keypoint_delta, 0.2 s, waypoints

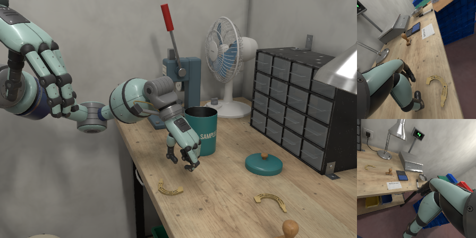R -206 151 468, 0 100 0, 90 0 -43, 96, tips 15 -12 123, 21 106 124, 4 106 125, -13 107 122. L 9 444 788, -3 99 11, -73 -10 68, 15, tips 17 -26 107, 17 -68 107, 7 -44 74, -10 -40 66. Camera 496, 0 36 93, 100 0 0

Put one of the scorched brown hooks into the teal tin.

R500500500500501500500501500 L484537465513505476506498469t500500500i500500500m500500500r500500500
